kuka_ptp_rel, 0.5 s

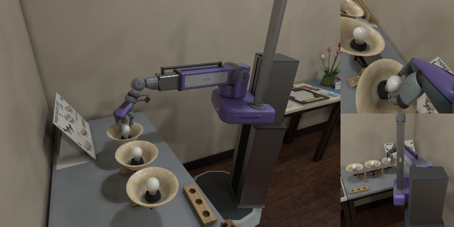R joints -18 89 83 19 -57 -33, 650 269 191, -1 0 -100, 70 72 -1, 20, tips 15 19 122, 15 75 123, 7 33 82, -8 30 73, -17 31 65. Torso joints 703. Base. Camera 447 1177 726, -2 -90 -44, -100 2 1

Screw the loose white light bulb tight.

PTP_REL {A1 -10.34, A2 0.04, A3 7.3, A4 -42.81, A5 -9.05, A6 76.96}
GRIP(5.0)
SET_index({index_x 0.5, index_y 1.3, index_z 0.7})
SET_middle({middle_x 0.1, middle_y -1.2, middle_z -5.9})
SET_ring({ring_x 0.3, ring_y -1.5, ring_z -4.8})
SET_little({little_x -0.3, little_y -1.2, little_z -3.8})
